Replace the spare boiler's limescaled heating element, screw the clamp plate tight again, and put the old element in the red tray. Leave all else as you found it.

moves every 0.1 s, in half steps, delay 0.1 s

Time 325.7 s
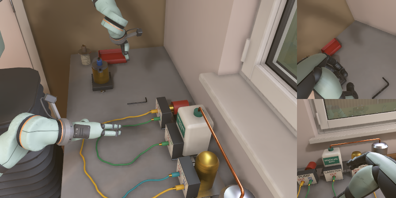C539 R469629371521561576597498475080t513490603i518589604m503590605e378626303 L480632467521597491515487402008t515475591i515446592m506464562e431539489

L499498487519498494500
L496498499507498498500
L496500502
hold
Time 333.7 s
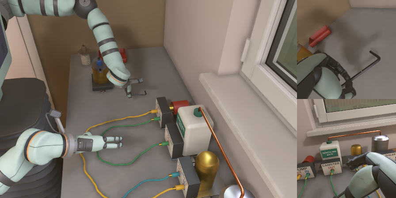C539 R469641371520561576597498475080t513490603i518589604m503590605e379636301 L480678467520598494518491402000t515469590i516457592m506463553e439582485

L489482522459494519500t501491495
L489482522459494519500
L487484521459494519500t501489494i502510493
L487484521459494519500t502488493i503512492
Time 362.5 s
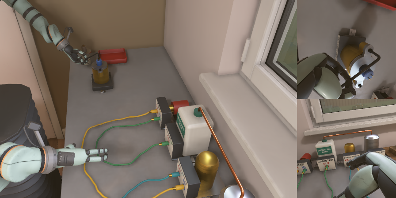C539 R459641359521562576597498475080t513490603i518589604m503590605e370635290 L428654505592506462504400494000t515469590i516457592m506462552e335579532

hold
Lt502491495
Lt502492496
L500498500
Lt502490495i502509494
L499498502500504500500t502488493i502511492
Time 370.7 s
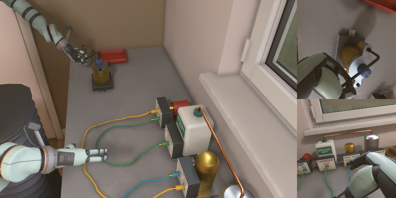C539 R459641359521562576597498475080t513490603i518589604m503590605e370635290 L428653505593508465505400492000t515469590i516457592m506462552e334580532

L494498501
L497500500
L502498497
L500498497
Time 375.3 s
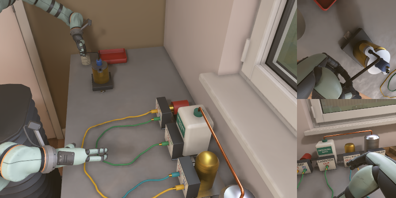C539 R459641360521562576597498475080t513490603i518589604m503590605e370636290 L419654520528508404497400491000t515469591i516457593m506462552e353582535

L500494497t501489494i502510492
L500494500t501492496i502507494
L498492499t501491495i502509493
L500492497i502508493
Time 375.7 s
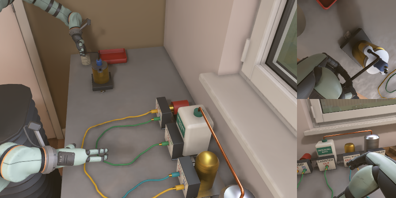C539 R459641359521562576597498475080t513490603i518589604m503590605e370636290 L419654519529508405497400491000t515469591i516457592m506462552e352581534

L500492497t501492496i502508494
L498492499
L498490499
L498490499
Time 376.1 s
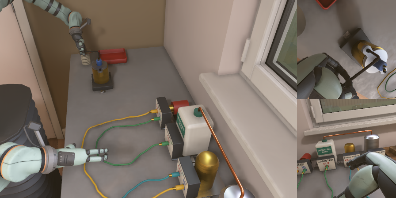C539 R459641359521562576597498475080t513490603i518589604m503590605e370636290 L420653520529508405497400491000t515469590i516457592m506462552e351580534

L498488499
L498488499
L500488497
L498488496
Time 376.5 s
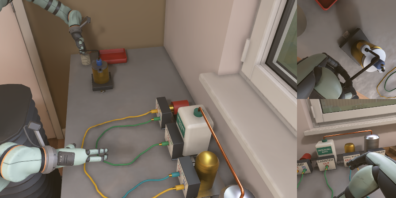C539 R459641359521562576597498475080t513490603i518589604m503590605e370636290 L420651520529508405497400491000t515469590i516457592m506462552e351579534

hold
hold
hold
R498492499 L498490499
R498476499e500482500 L498476499e491492498
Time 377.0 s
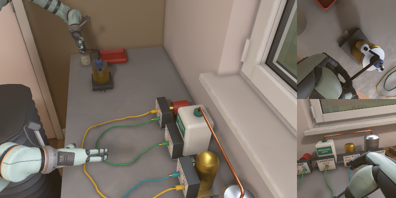C539 R459641359521562576597498475080t513490603i518589604m503590605e370636290 L419650519529508405497400491000t515469590i516457592m506462552e351578534

R497460498501500498500e498462499 L498458499e484486498
R497450498e498454499 L497450498501500498500e480482497
R497454498e503458500 L495454496e482486497
R500462497e502460501 L498462499e488488496
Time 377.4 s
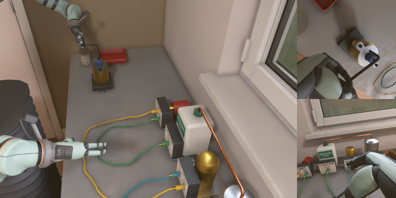C539 R459634359521561576597498475080t513490603i518589604m503590605e370629289 L420642519529508405497400491000t515469590i516457592m506462552e347575534

R501478498e499470502 L501476498e492498497
R501492498499500502500e499488502 L501492498499500502500e494508498
Re502500501
hold
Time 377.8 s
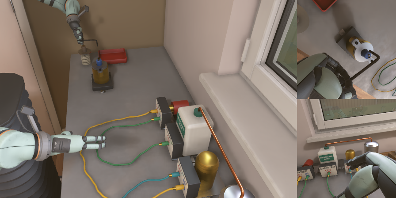C539 R459629359521561576597498475080t513490603i518589604m503590605e370623289 L419637519529508405497400491000t515469590i516457592m506462552e345574533

R498496499
hold
L498496489501496498500
L500498473500484500500
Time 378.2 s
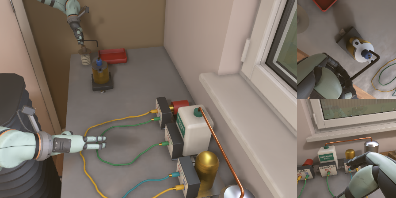C539 R459629359520562576597498475080t513490603i518589604m503590605e370623290 L420638520529507405497400491000t515469590i516457592m506462552e345574533

L502498457502472501500
L502500450502466501500
L505500449500464500500t501491495i502509493
L507502453500464500500
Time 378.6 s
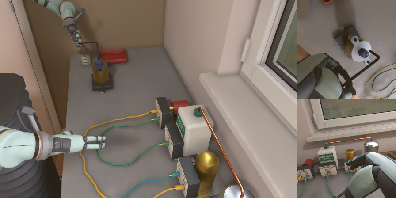C539 R459629359520562576597498475080t513490603i518589604m503590605e370623290 L421638512546508412499400490000t515469590i516457592m506462552e340569533

L509502454500464500500
L511502458500464500500t501493496i502508494
L511502461500464500500
L513502462500464500500
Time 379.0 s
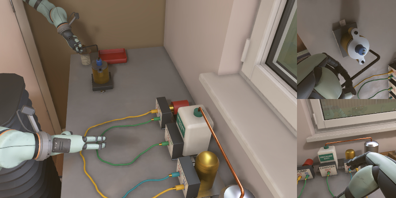C539 R459629359520562576597498475080t513490603i518589604m503590605e370623289 L424639502568508427502400491000t515469590i516457592m506462552e336566533

L517500463500464500500
L519500464501464498500
L519498467500462497500
L518498471500462500500i502508495
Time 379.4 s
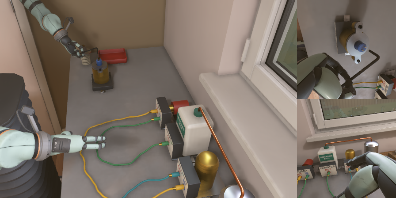C539 R459629359521562576597498475080t513490603i518589604m503590605e370623290 L428640495585508448504400492000t515469590i516457592m506462552e342563533

L518502471502464501500
L517502473502464501500t501492496i502508494e532538501
L519502474502462501500i502508495e536548499
L521502475502462501500
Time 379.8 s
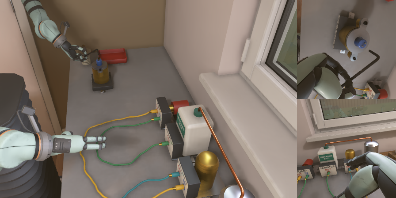C539 R459629359520562576597498475080t513490603i518589604m503590605e370623290 L433641489596507474506400494000t515469590i516457592m506462552e352566534

L523502475500464500500t501491496i502509494
L525500476500464500500t501493497i502508495
L524500481500462500500
L523500482500462500500t501491495i502509493
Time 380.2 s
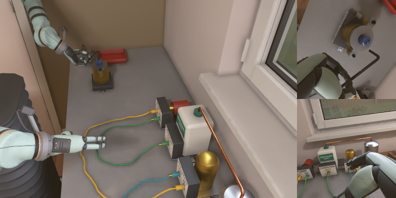C539 R459629359520562576597498475080t513490603i518589604m503590605e370623290 L438642485600508501508400496000t515469590i516457592m506462552e362578532

L523500485501464498500t501489494i502511492
L525500486501464498500
L525500486500462500500t501493496i502508494
L524498488502462501500
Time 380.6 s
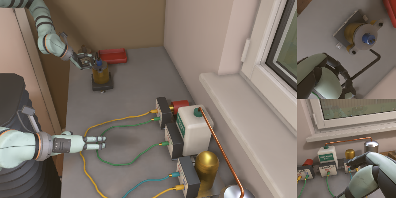C539 R459629359520562576597498475080t513490603i518589604m503590605e370623290 L444643483595508529509400498000t515469590i517457592m506462552e372592526

L524498491503464500500
L524498491501464498500
L522498494500464500500
L521496498500464500500
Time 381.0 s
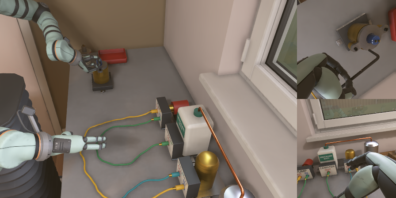C539 R460629359520562576597498475080t513490603i518589604m503590605e370623290 L449643481586508551510400500000t515469590i516457592m506462552e381604516

L523496499501464498500
L523496499501464498500
L523500499501464498500t501490495i502509494
L522508501500464500500t501489494i502510493
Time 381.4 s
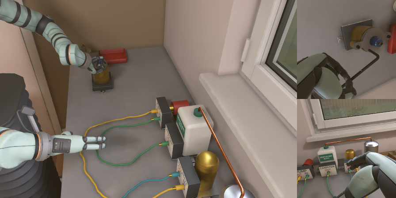C539 R459629359520562576597498475080t513490603i518589604m503590605e370623289 L454643482566508575509400503000t515469590i516457592m506462552e387613505

L517518500500470500500t501487493i503512491
L510528500501482498500t502485492i503513490
L503528500t502484491i503515489
L499514502t502483490i504515488
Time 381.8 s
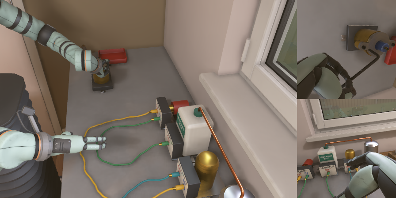C539 R460629359520562576597498475080t513490603i518589604m503590605e370623289 L458647482548508588508400504000t515469590i516457592m506462552e391619495

Lt501487492i503513490
Lt501491495i502509494
Lt501493496i502508495
L500500500500496500500
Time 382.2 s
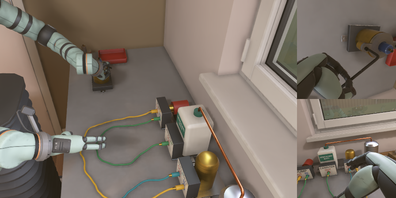C539 R459629359520562576597498475080t513490603i518589604m503590605e370623289 L458650482548508588508400504000t515469591i516457592m506462552e391618495

L505504506503490500500
L507508510504488498500
L507510508504490498500
L504508505503494500500
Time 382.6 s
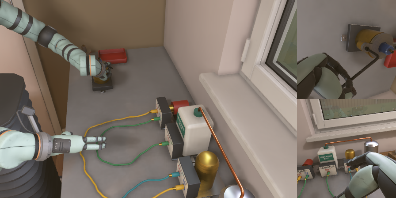C539 R459629359520562576597498475080t513490603i518589604m503590605e370623289 L459651483542506590507400503000t515469591i516457592m506462552e393619493

L499504504
hold
L497500500
hold
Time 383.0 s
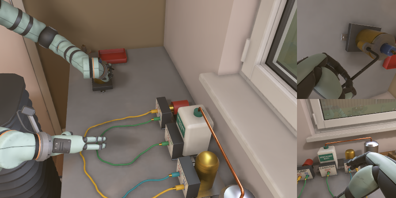C539 R459629359520562576597498475080t513490603i518589604m503590605e370623289 L460652484540505592507400502000t515469591i516457592m506462552e393619491

hold
L497500500
hold
L499498502
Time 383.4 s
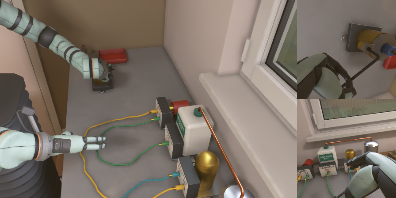C539 R459629359520562576597498475080t513490603i518589604m503590605e370623289 L460653484540505591507400502000t515469591i516457592m506462552e393619491

L497498500
L497500500
hold
L499498502
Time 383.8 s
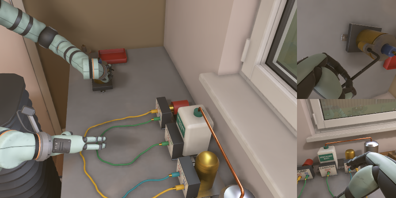C539 R459629359520562576597498475080t513490603i518589604m503590605e370623289 L460653484540505591507400502000t515469591i516457592m506462552e393619491

L499500502
L497500500
hold
L499500502
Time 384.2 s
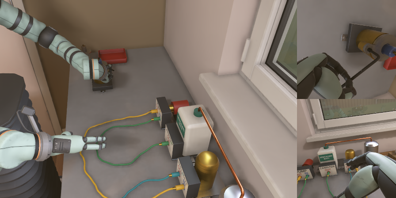C539 R459629359520562576597498475080t513490603i518589604m503590605e370623289 L460654484540505591507400502000t515469591i516457592m506462552e393619491

L499500502
L497498500
hold
hold
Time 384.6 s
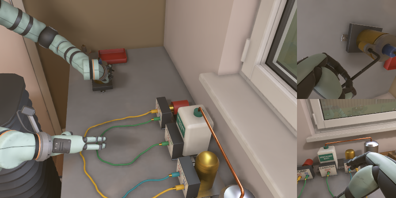C539 R460629359520562576597498475080t513490603i518589604m503590605e370623289 L460654484540505591507400502000t515469591i516457592m506462552e393619491

hold
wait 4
L491496496500514497500e495490521
L481496489500528497500e486484539
L478496486500534500500t500491495i502509494
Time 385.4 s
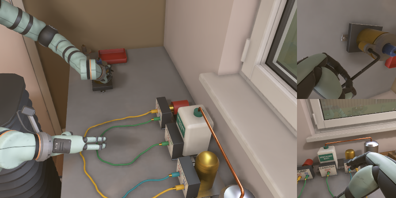C539 R460629359520562576597498475080t513490603i518589604m503590605e370623289 L459654483547504588506400502000t515469591i516457592m506462552e393618493

L478498489499534502500t500489494i502510493
L477498491500536500500t501488493i503512492
L477498491500536500500t501490494i502510493
L476498492500534500500t501488493i502512491
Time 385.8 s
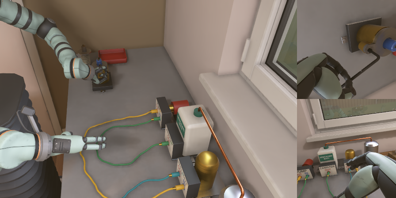C539 R459629359520562576597498475080t513490603i518589604m503590605e370623289 L455654479568504573506400500000t515469591i516457592m506462552e389614502

L476498492500534500500t501486492i503513490
L476498495500534500500t501488493i502512491
L475498497500534500500t502487492i503513490
L474498498500534500500t502485491i503514489
